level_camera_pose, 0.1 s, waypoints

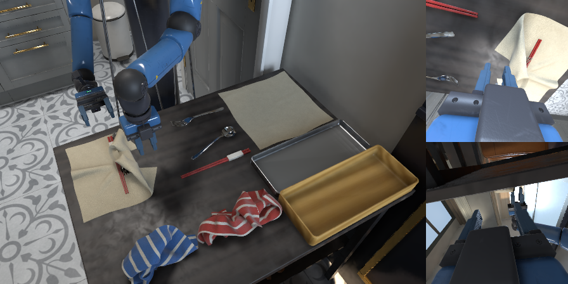R -373 749 755, 46 0 -89, 89 0 46, 70. L -190 709 594, 1 100 0, -89 1 -46, 28. Base. Camera 790, 0 76 65, 100 1 0
R407687439546500411589500546070 L452677398501600500411501454028 B500500500

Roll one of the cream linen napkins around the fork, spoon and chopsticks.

R407687439546500411589500546071 L454677398501600500411501454031
